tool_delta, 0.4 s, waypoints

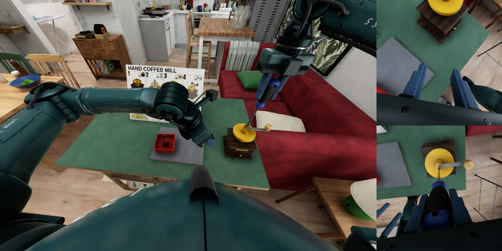R 242 228 334, -4 100 -7, 100 4 -2, 32. L 64 340 251, 47 86 19, 39 0 -92, 40. Base. Head 5 48. Camera 1395, 0 74 67, 100 0 0

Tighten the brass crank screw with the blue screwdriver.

R500500500497499465468 L500500500 B500500500
